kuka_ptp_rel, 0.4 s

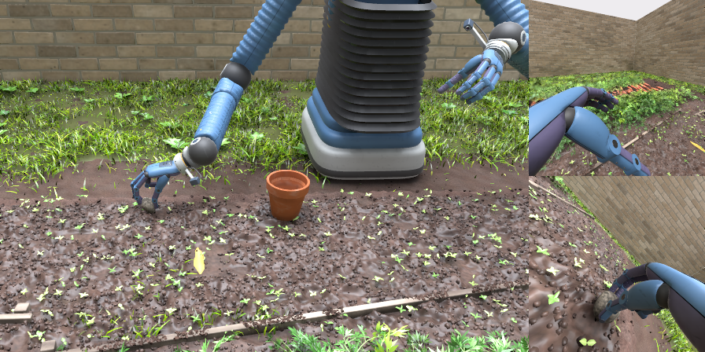R joints 21 30 10 86 -28 -76 90, 555 -796 108, 1 -37 -93, 1 -93 37, 34, tips 14 18 145, 24 67 142, 6 68 142, -9 36 58. L joints 62 34 -41 118 -143 47 -115, 770 -5 527, 12 -75 -65, -96 7 -25, 116, tips 15 27 139, 23 -111 142, 6 -111 142, -11 -112 137. Torso joints 18. Camera 1914 -560 896, -89 8 -46, 8 100 2

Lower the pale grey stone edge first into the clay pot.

R: PTP_REL {A1 0.95, A2 -1.08, A3 -4.94, A4 -3.61, A5 -16.14, A6 -2.09, A7 8.60}
R: GRIP(19.8)
